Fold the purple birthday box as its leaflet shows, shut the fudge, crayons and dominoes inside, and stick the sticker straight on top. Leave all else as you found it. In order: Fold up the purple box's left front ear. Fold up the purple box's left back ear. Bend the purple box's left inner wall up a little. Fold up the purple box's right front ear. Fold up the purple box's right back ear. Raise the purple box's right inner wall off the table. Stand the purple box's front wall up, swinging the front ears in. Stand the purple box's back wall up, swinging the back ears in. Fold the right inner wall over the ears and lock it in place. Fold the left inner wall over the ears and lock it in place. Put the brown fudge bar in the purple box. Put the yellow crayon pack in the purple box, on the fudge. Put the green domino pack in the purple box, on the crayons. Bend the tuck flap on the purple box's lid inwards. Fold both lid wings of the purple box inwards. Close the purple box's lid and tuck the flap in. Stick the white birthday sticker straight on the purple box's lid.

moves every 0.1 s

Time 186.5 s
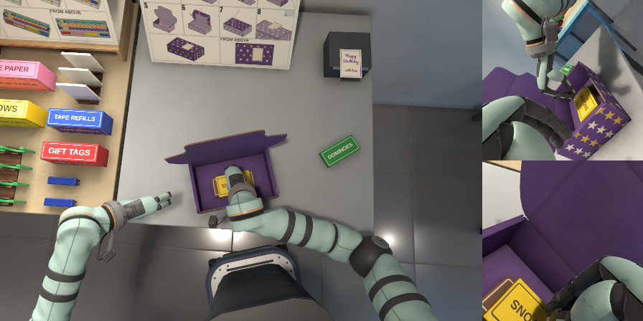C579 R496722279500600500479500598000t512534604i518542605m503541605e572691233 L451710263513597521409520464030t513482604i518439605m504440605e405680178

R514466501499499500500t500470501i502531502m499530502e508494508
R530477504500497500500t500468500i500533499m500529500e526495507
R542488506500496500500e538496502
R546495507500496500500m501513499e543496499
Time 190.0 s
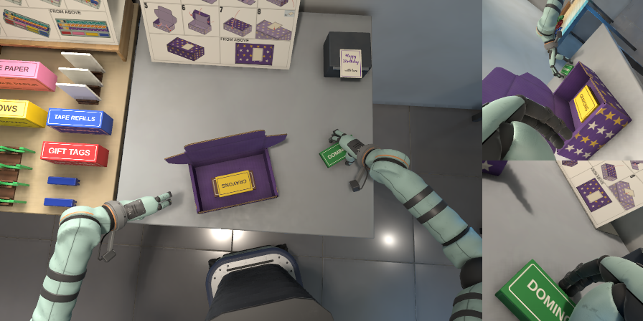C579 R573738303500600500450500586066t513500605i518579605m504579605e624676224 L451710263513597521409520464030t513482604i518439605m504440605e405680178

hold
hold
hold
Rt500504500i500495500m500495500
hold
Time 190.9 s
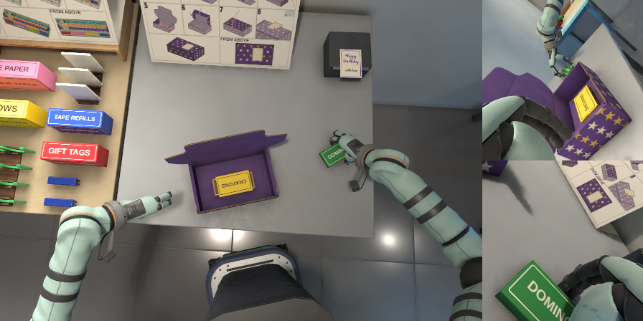C579 R572738303500600500450500586052t513506605i518570605m504570605e624676224 L451710263513597521409520464030t513482604i518439605m504440605e405680178

Rt500504500i500495500m500495500
Ri500495500m500495500
Rt500499500i500498500m500495500
Rt500508500i500495500m500498500
Rt501519498i499490499m500496499
Rt501527495i499486497m500494498
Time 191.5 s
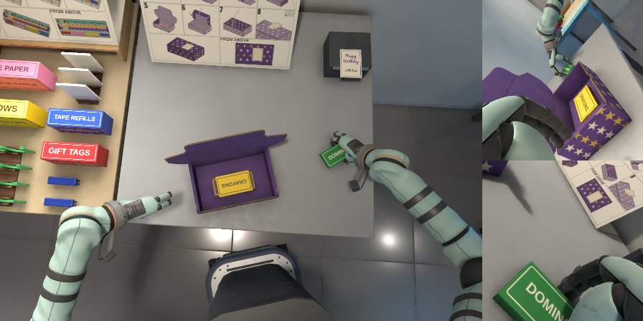C579 R572738303500600500450500586045t513509605i518566606m504567605e624676224 L451710263513597521409520464030t513482604i518439605m504440605e405680178

Ri499486497m500493498
R500499500t501526495i500482497m500490498
hold
R500499499
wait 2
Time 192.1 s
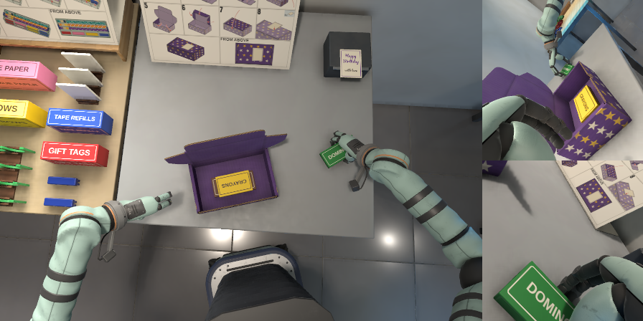C579 R572738303500600501450499586044t513509605i518566606m504567605e624677224 L451710263513597521409520464030t513482604i518439605m504440605e405680178

hold
R500500499
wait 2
R500488499
R500474498
R498462498
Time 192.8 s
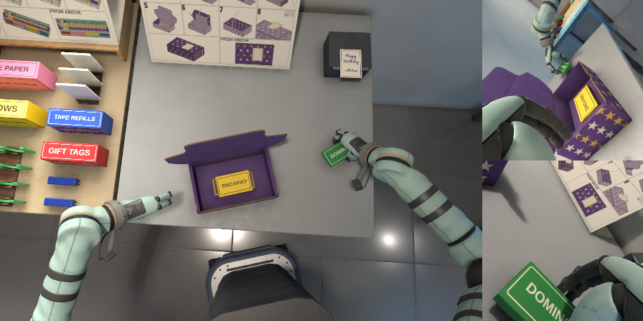C579 R572733303500600501450499586044t513509605i518566606m504567605e626674224 L451710263513597521409520464030t513482604i518439605m504440605e405680178

R494457496
R482464489500502500500
R469475482500505500500
R462482479499506500500
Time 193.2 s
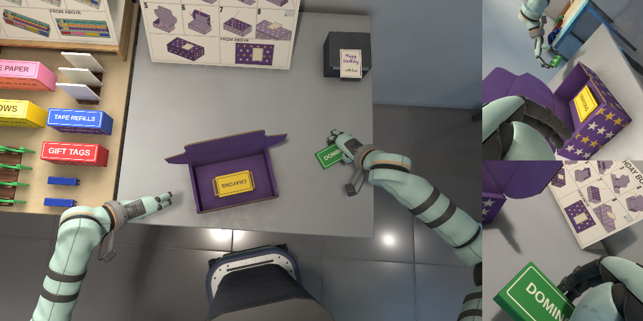C579 R562718297500600501454499589044t513509605i518566606m504567605e628671225 L451710263513597521409520464030t513482604i518439605m504440605e405680178

R460486479499506500500
R459489479500506500500
R458490479500506500500t503526495i499483496
R457491482500506500500
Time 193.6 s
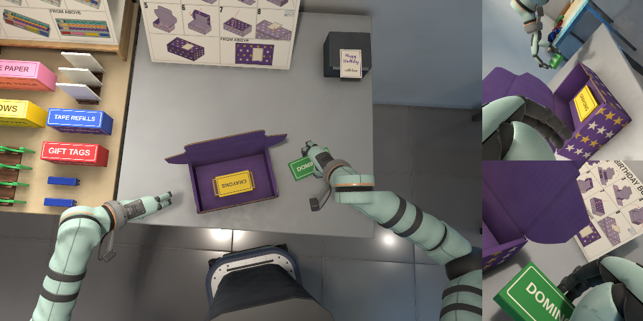C579 R544713289500600500463500593044t513509605i518566606m504566605e618678229 L451710263513597521409520464030t513482604i518439605m504440605e405680178

R456494485500505500500
R455496488500505500500
R454497490500504500500
R454498490500504500500
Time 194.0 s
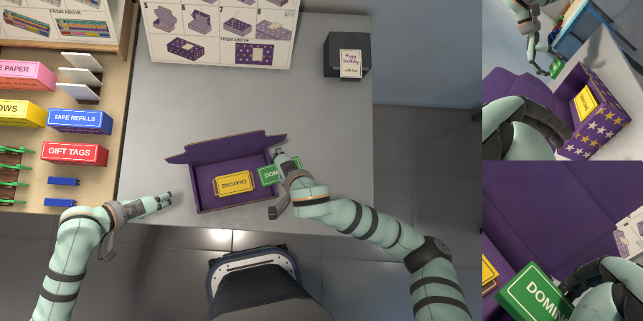C579 R523712284501600500470500595044t514509605i518566605m504566605e600685233 L451710263513597521409520464030t513482604i518439605m504440605e405680178

R455499490500504501500
R455498491500504501500
R455499491500504500500
R460506492501504500500
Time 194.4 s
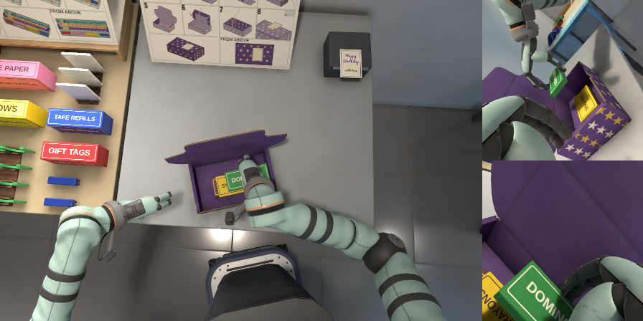C579 R503713280501600500476500597044t514509605i518566605m504566605e579689235 L451710263513597521409520464030t513482604i518439605m504440605e405680178

R467514493501503500500
R481523496500502501500e487500501
R495528498e501500501
R502519500
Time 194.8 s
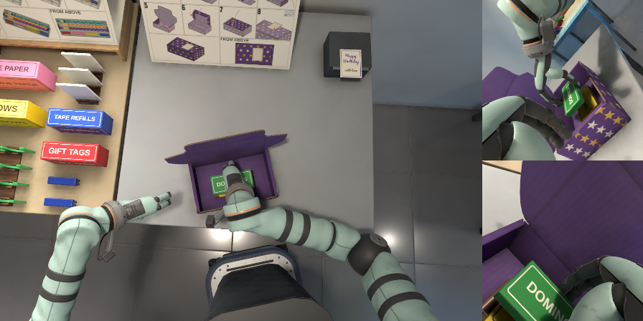C579 R495724279500600500479500598044t514509605i518566605m504566605e571690234 L451710263513597521409520464030t513482604i518439605m504440605e405681178

R503505500
hold
hold
R502507499t500526495
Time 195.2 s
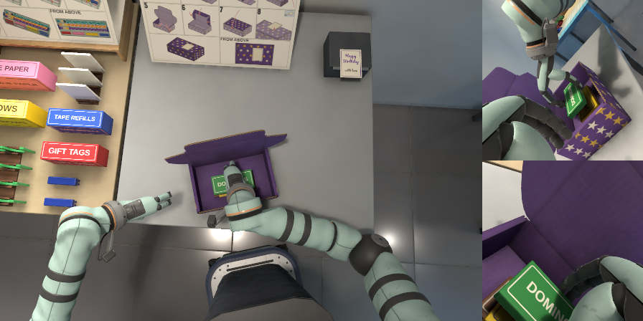C579 R495725279500600500479500598044t514509605i518566605m504566605e572690234 L451710263513597521409520464030t513482604i518439605m504440605e405680178

R503515500
R503514500
R502510499
R501505499
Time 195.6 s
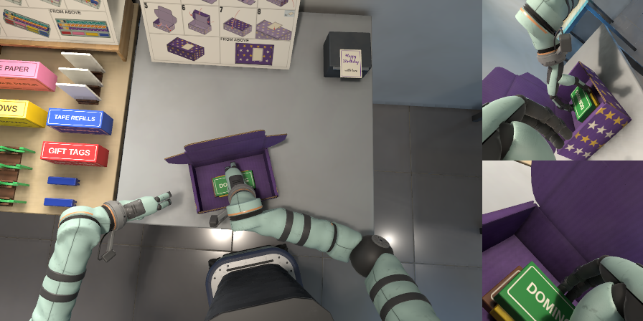C579 R496731279500600500479500598044t513509605i518566605m504566605e573690233 L451710263513597521409520464030t513482604i518439605m504440605e405680178

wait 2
R501499500t501520497i499487498m500493498
R501500500t500507500i500496500m500497500
Rt500499500i500501500m500501500
R501495499t500499500i500501500m500502500
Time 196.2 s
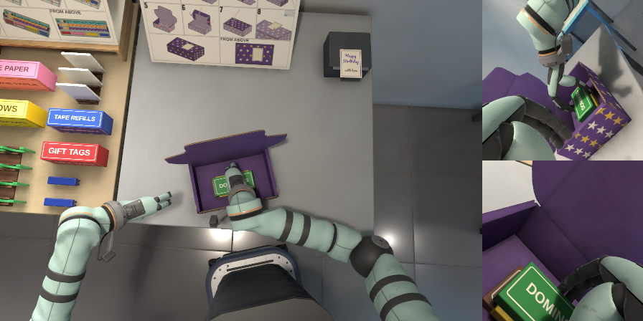C579 R496731279500600500479500598048t513507605i518567606m504567605e573690233 L451710263513597521409520464030t513482604i518439605m504440605e405680178

R502478498t500499500i500502500m500503500
R502459498501500500500t500499500i500502500m500502500e499497504
R502452498505498501500t500496500i500506500m500505500e501495506
R503451498508496502500t500493500i500510500m500509500e504496505
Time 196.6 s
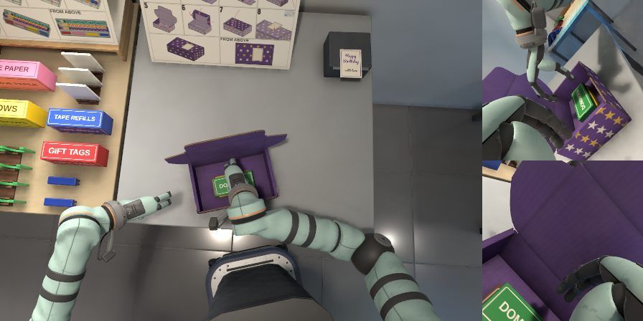C579 R496714279498600505477495597054t513504605i518571606m504571605e573690235 L451710263513597521409520464030t513482604i518439605m504440605e405680178

R505453498511495503500t500495500i500508500e509495506
R506455500514494504500e513494509
R506455501516493505500e515492511
R506454502515493504500e514490512
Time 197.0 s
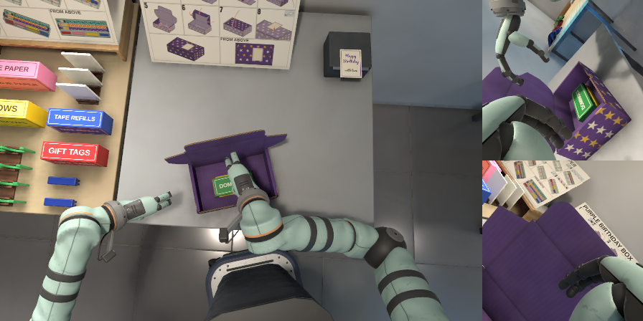C579 R498694280490596526469473591064t512501605i518578606m504578605e578687238 L451710263513597521409520464030t513482604i518439605m504440605e405681178

R504453504512494503500e507487513
R503453507508496503500e499485514
R501454511504498501500e491485515
R500457512502500500500e486484515
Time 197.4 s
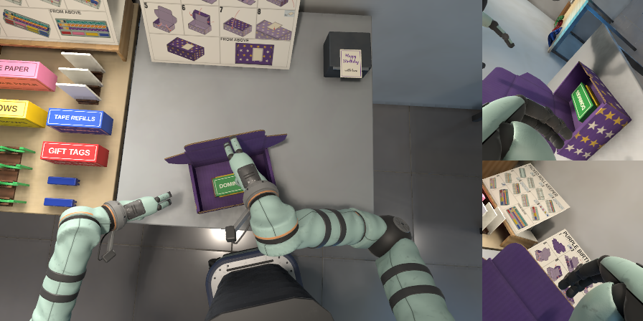C579 R499674284486593535465463586065t512500605i518578606m504578605e578681244 L451710263513597521409520464030t513482604i518439605m504440605e405680178

R500473507
hold
R502498499
hold
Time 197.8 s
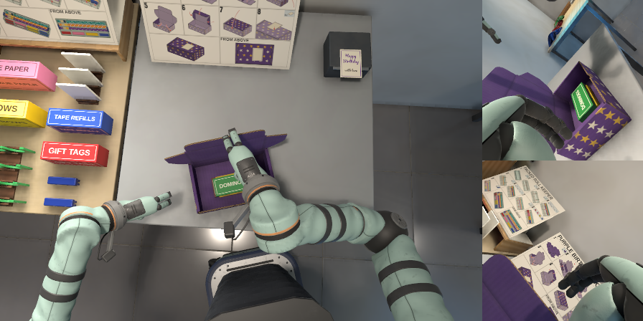C579 R499669285486593535465462586065t512500605i518578606m504578605e575678246 L451710263513597521409520464030t513482604i518439605m504440605e405680178

hold
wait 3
R502499499
hold
hold
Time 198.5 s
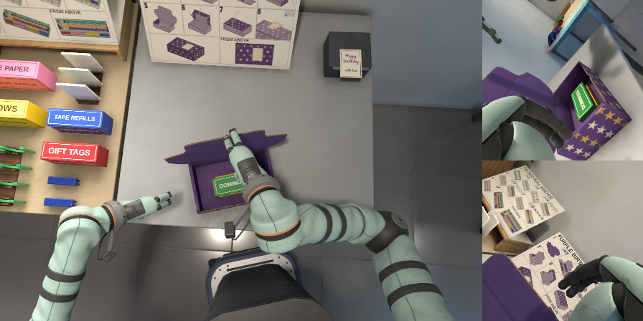C579 R499670285486593535465462586065t512500605i518578606m504578605e576678246 L451710263513597521409520464030t513482604i518439605m504440605e405680178

hold
R499497509t500504500i500496500m500494500 L516504502500499500500
R497497518t500510500i500490500m500489500 L531509505500498500500
R497497520t500510500i500490500m500488500 L535511506500497500500
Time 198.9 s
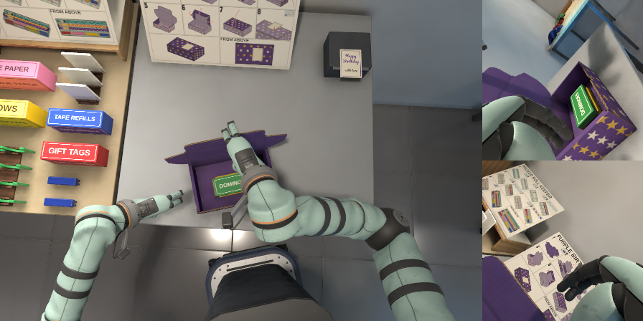C579 R498669291486593535465462586052t513506605i518571606m504570605e576676248 L459713265513597521410520462030t513482604i518439605m504440605e408683180

R497498519t500510500i500490500m500488500 L533512506500497500500
R498503516500499501500t500510500i500489500m500489500 L523518503
R498509511t500510500i500495500m500495500 L511522501
R499513505t500505500i500494500m500496500 L504518499
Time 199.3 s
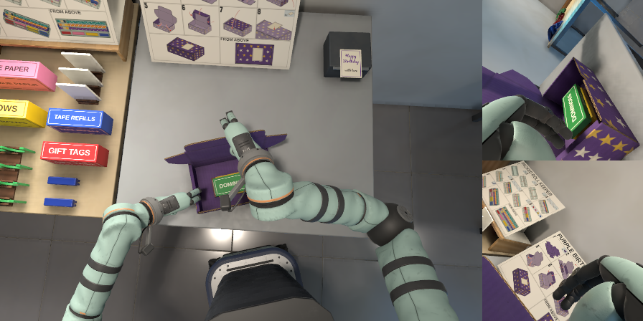C579 R496672298486593535465463586030t513518605i518561606m504559605e576674250 L467722267513597521411520460030t513482604i518439605m504440605e415688182

R500515501t501507498i500493498m500496499 L501512499
R501516499t500502500i500497500m500499500 L500505499e506505498
R501515499t500506499i500496499m500498499 Le504504498
R501509500t501513497i500492498m500496499 Lm500500501
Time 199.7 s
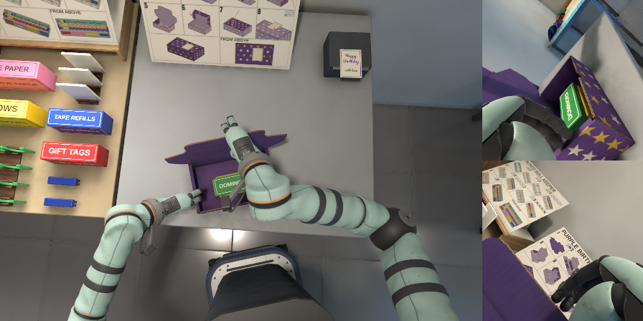C579 R496680298486593535465462586020t513523604i518555605m504556605e578676248 L467723267513597522411521460030t513482604i518439605m503440604e417690181

Rt500499500i500501500m500501500 L500503499i500501500m500500502
R500499499
Lm500499502
hold
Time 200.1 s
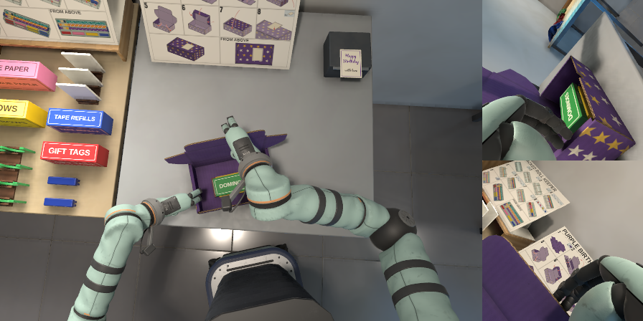C579 R496680297485593535465462586023t513521604i518557605m504558605e579676248 L467723266513597522411521460029t513482604i518439605m503440604e417690181

L500504499m500499502
R500498500i500501500
hold
Lm501498502
R500499500
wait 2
Rt500505500i500496500m500496500 Lm500498502
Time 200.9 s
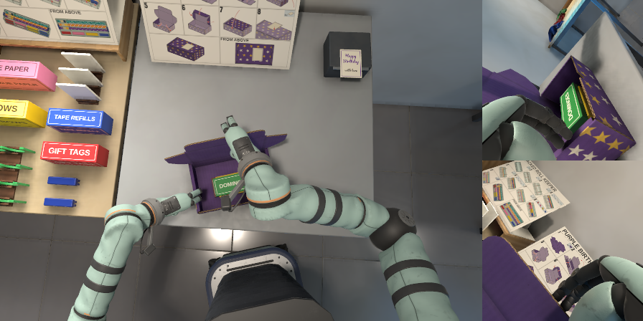C579 R496680298485593535465462586024t513521604i518558605m504558605e578676248 L467723267513597522411522460029t513482604i518439605m504440605e417690181

R500500500 Lm500498502
Ri500496500m500496500 Lm500498503
R501500499t500504500i500496500m500496500
R501501499t500503500i500496500m500496500
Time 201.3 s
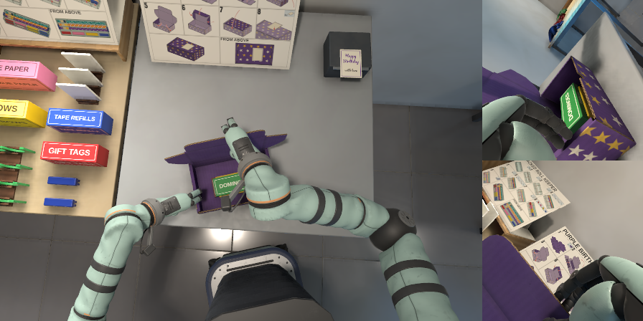C579 R496680297485593535465462586013t513527604i518552605m504552605e579677248 L467723266513597522411522460030t513482604i518439605m504440605e417690181

R501501499501500500500t500504500i500495500m500495500e503499501
R502502494505500502500t500504500i500495500m500495500e508503497
R504504487510500504500t500504500i500495500m500495500e512510491 Lm500497502
R505505484513500506500t500504500i500495500m500495500e515513487
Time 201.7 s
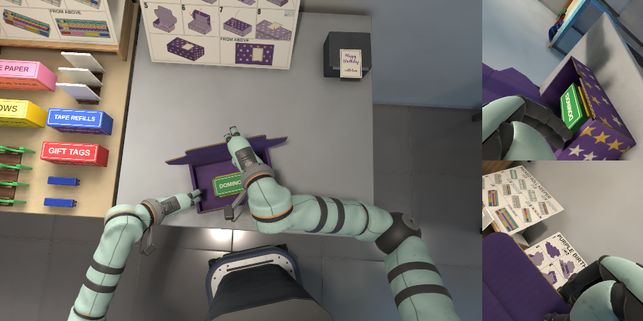C579 R497682294482588545467452581003t513531604i518547606m504546605e582679246 L467723266514597522411522460030t513482604i518439605m503439606e417690181

R504505484515500507500t500504500i500498500m500495500e516513485
R504507485517500507500t500503499i499496499m500499500e515512485
R504510486517500507500t501513494i499489495m500497497e515512485 Li500501500
R503513488517500506500t502521490i499483492m500494496e513511485
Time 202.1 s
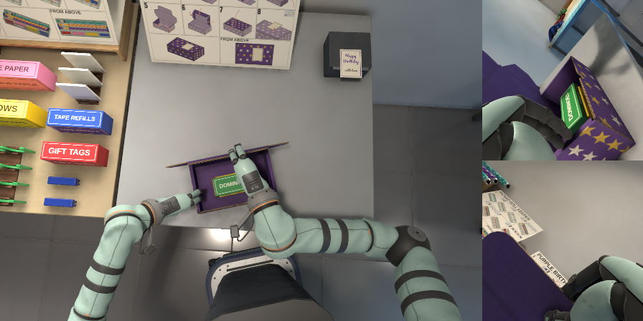C579 R498684288473571565473430566000t513535603i517546605m503545605e589684239 L467723266513597522411522460030t513482604i518439605m503439606e417690181

R502516491517500506500t502523489i499482491m500492496e510510486
R502519495517500507500t502520490i500482491m501492495e507509487
R502521500516500507500i502482492m501492496e504508489
R500523503516500507500e499507491 Lm501498501
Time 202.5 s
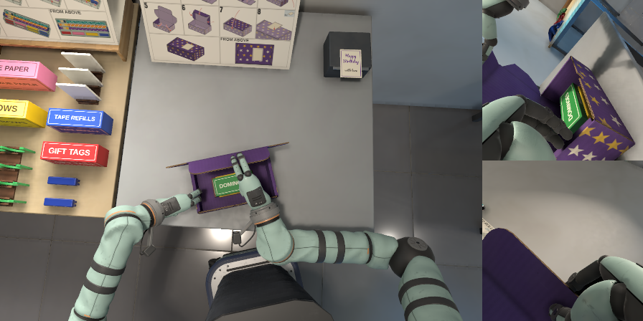C579 R499689285467548581482412545000t514542600i519550606m503549606e592688234 L467723266513597523411521460030t513482604i518440605m503439606e417690182

R499526506515500506500
R497526508513500505500
R497522508511500504500
R498515505506499502500
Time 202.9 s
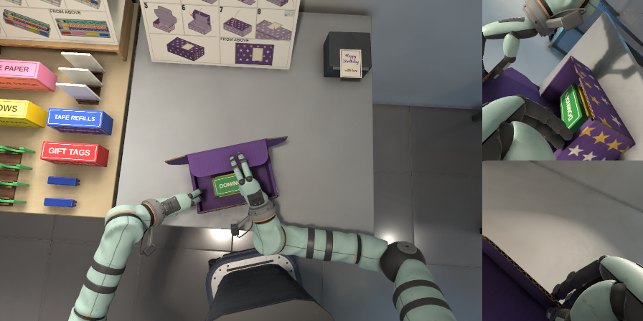C579 R499695287464526590490403524001t514538602i521550607m503553607e589691231 L467723266513597522411521460029t513482604i518440605m503439605e417690182

Lm501498501
R498509503
hold
hold
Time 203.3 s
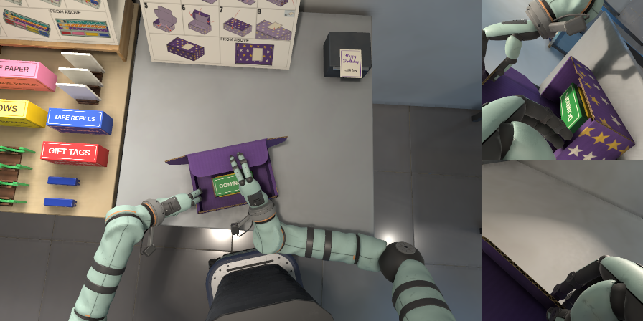C579 R499695287464524590491403523001t514538602i521550607m503553607e588691231 L468723266513597522411521460030t513482604i518440605m503439605e417690182

R498509503t501514493i496484493m501488495 Lt500498500i500502500m501501501
R498510503t500505498i498494498m500496499 Lt500495500i500503500m500501500
R498509503t500499500i501500500m500500501 Lt501487497i500509498m500504499
R499506502t500498500i501499500m500499500 Lt501480494i500514496m500508498
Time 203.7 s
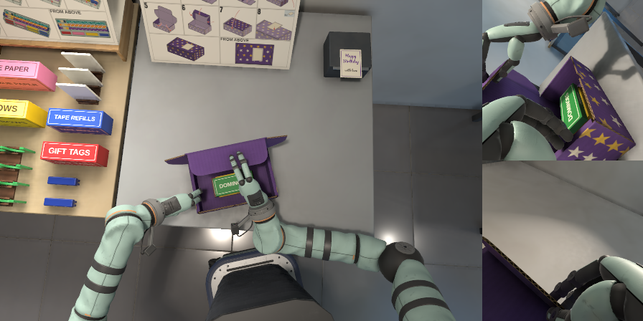C579 R499697287464526590490403524007t514537602i521555607m502557609e588691230 L468723266513597522411521460019t514473603i518443605m503441604e417690182

R503499493t500497500i501498499m500499499 Lt499504501i500499501m500501501
R508492483497500500500t500497500i500499499m500499498
R514488479495499502500t500493501i499503498m500502498 Lt499512503
R521488481491497504500t500488502i497506498m501506498 L498502499499499500500t500505501i500497501m501499501
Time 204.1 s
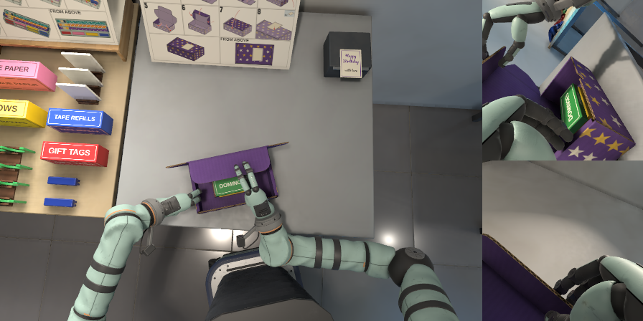C579 R503693280461531587492405530013t514532603i522557606m502558607e594692227 L467723266514597522411522460025t512479604i518442606m503441605e417690182

R529491491485494509500t499488502i497505498m501504498e537490494 L493488499497496498500
R535494500479492513500i497503498m501501499e543483496 L487473500495493494500
R537495503477491514500t499495500i497500499e545479495 L485472501493489488500i500501500
R537495503477491514500i499498500m500497499e545474495 L485480501491485483500
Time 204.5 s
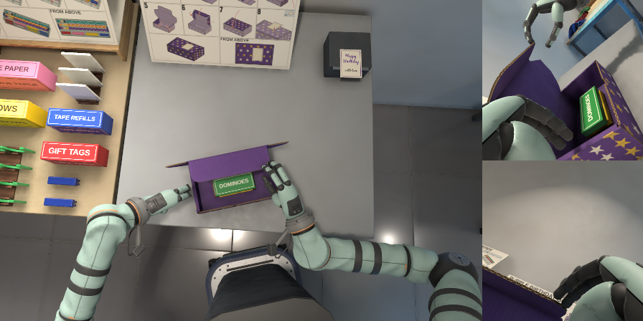C579 R518692279444547568503419559027t513521604i518561604m503562606e612685225 L462714267524596516421529446026t513480605i518441606m504441606e413687180

R536496504477491514500t500498500i500498501e543469495 L485486502490483481500m499500500
R535496506477491515500m500497500e540464496 L486489503489483480500
R532498512476491515500e534463497 L486490502489483480500
R528501519476491514500m500499500e524472495 L486490503489483480500
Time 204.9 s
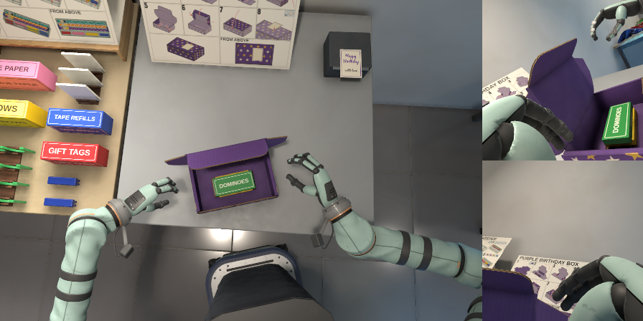C579 R530691282427552543508443582026t513520604i518559605m503558605e630670223 L457709268546588510445538425026t513480605i518441606m503441606e411687176

R520504531478492513500e511486498 L486491504490483480500
R512506540479492512500e498495508 L487491505490482481500
R509506544480492512500 L487491509489482481500
R508507546480492512500 L487491512489483480500
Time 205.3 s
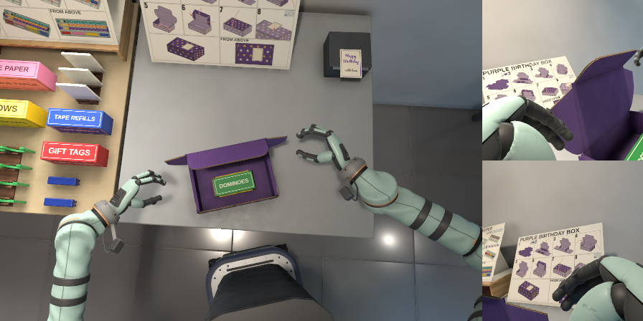C579 R537694300411545512503479598026t513520604i518559605m503558605e632665226 L451704272571570513484533407026t513480605i518441606m503441606e412688173

R506508546480493511500 L488490518490483481500
R506507542482494510500 L488490523490482481500
R504503525489496506500 L489490527490482481500
R501499507 L490490529490483481500
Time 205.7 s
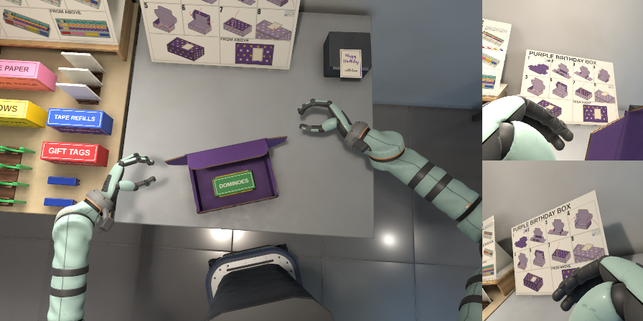C579 R539697314406534496496501600026t513520604i518559605m503558605e625660238 L446700284584549524517517403026t513480605i518441606m503441606e413688176

L490490529489483481500
L491490526490483482500
L495493516495489489500
hold
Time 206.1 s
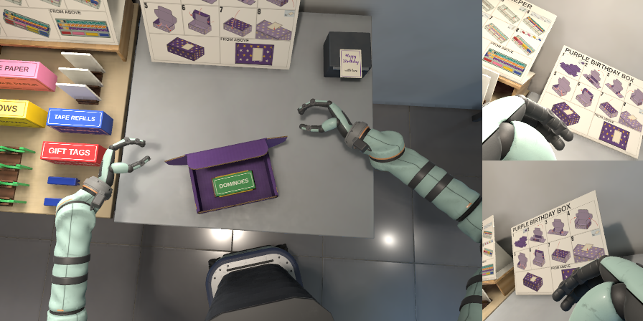C579 R539697314406534496496500600026t513520604i518559605m503558605e625659238 L443697293587534535537500407026t513480605i518441606m503441606e413687183

R500499499
hold
hold
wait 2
L500498498
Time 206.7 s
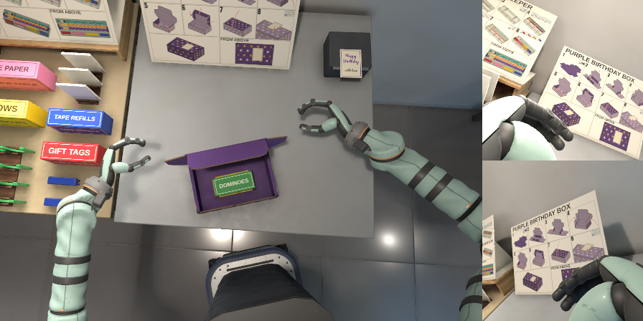C579 R539697314406534496496500600026t513520604i518559605m503558605e625659238 L443697293587534535538500407026t513480605i518441606m503441606e414687183

hold
hold
hold
B496500500
B485499501
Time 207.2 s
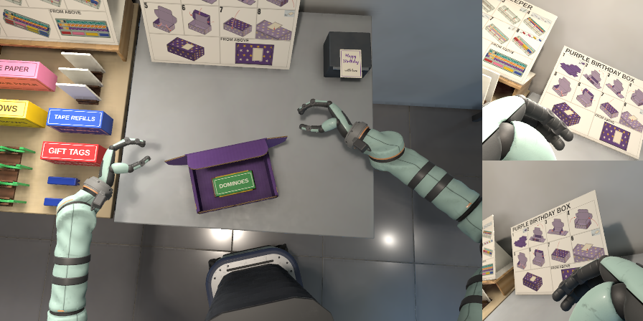C579 R539697314406534496496500600026t513520604i518559605m503558605e625659238 L443697293587534535538500407026t513480605i518441606m503441606e413687182

L501497497500500500500 B475497502
B475497502
R502496494 B485499501
hold
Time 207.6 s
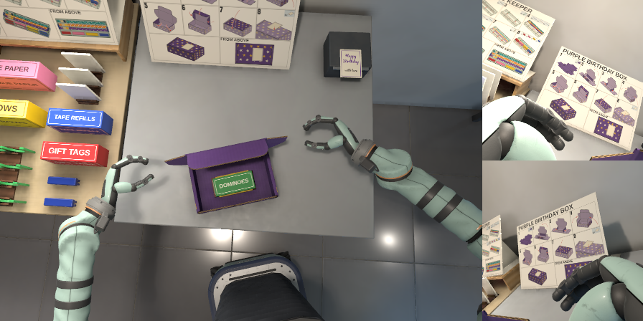C579 R542695302406534496496499600026t513520604i518559605m503558605e627659229 L446695281587534536538501408026t513480605i518441606m503441606e416687172

hold
hold
hold
hold
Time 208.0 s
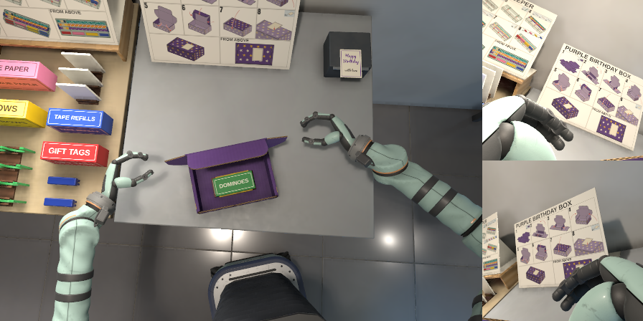C579 R540698306406534496496501600026t513520604i518559605m503558605e627660230 L445697285587534536538499408026t513480605i518441606m503441606e416687173

hold
hold
hold
hold
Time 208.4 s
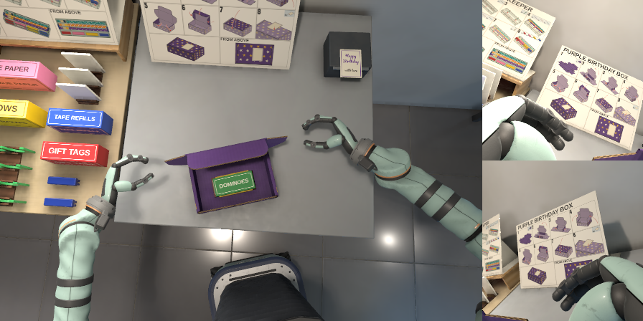C579 R541696304406534496496500600026t513520604i518559605m503558605e627659229 L446696283587534536538500408026t513480605i518441606m503441606e416687172

R489505500500499500500 L509506506500501500500
R478510498500498500500 L519511509500503500500
R475510497500498500500 L521510508500503500500
R477507496 L520507507500502500500
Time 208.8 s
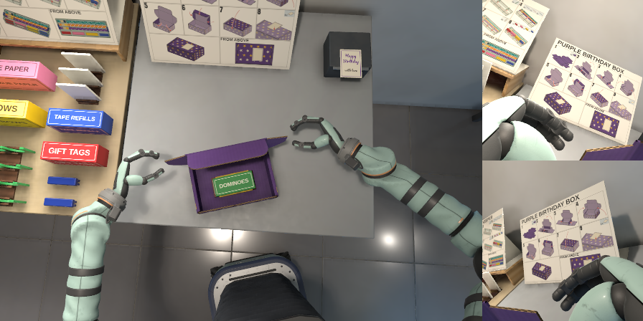C579 R533701305406534494493500600026t513520604i518559605m503558605e622663232 L452701287588534533535500406026t513480605i518441606m503441606e420689177

R478503495 L520504506
R479500495 L520500504
R481499495 L520498503
R482498495 L517498503
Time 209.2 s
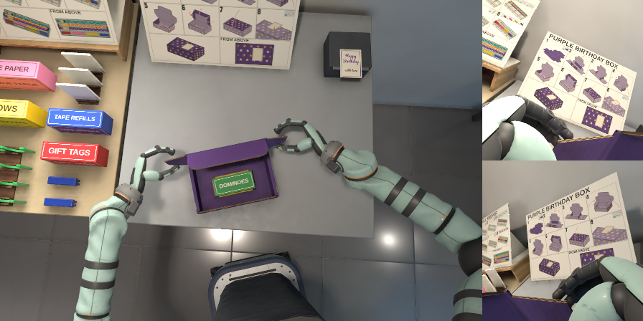C579 R524702303406534494493500600026t513520604i518559605m503558605e617665234 L461702289588534532534500406026t513480605i518441606m503441606e424690180

R489498496 L511498501
hold
hold
hold
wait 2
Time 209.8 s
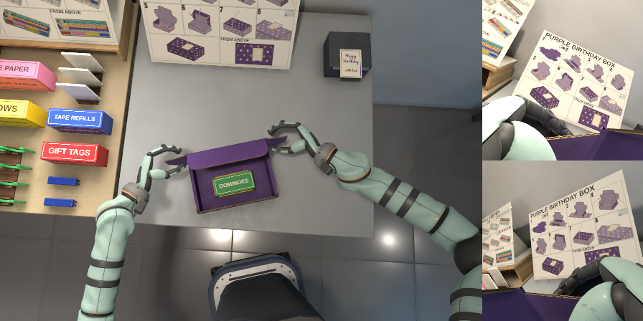C579 R521702302406534494493500600026t513520604i518559605m503558605e616666235 L464702290588534532534500406026t513480605i518441606m503441606e425690180

Le485488504
L501498499e470475507
Le469469510
Le474469512
